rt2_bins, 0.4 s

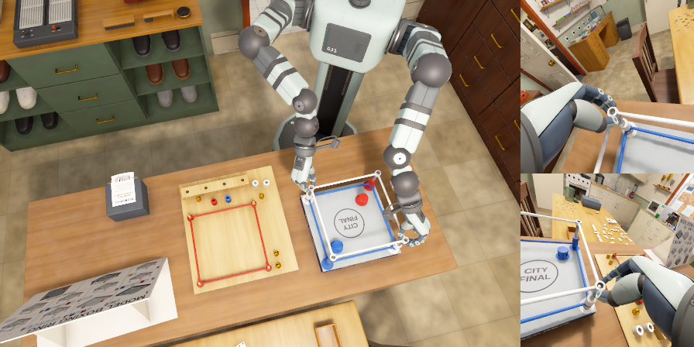R 603 55 146, 9 43 -90, 98 -18 1, 7, tips 13 26 105, 13 53 105, 6 37 54, -8 35 48. L 656 365 147, 34 -5 -94, -18 -98 -1, 12, tips 12 -27 105, 21 -52 105, 5 -52 105, -8 -36 47. Base. Camera 1018 66 1137, -37 -16 -92, -37 93 -1

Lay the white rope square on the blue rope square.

0 128 128 102 128 128 128 255 128 128 128 128 128 128 128 128 129 128 128 128 128 129 101 128 128 128 255 128 128 128 128 128 128 128 128 128 128 128 128 128 128 128
